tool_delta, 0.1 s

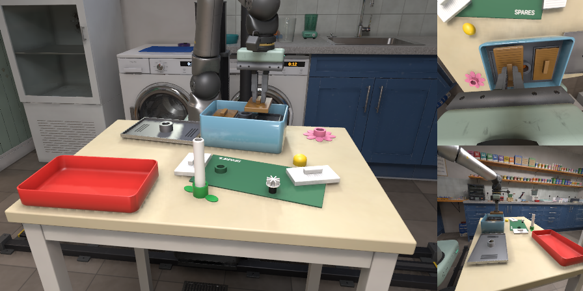R 102 228 800, 0 100 0, -97 0 26, 11. Camera 360, 0 41 91, 100 1 0

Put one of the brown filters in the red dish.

R533537492500500498490
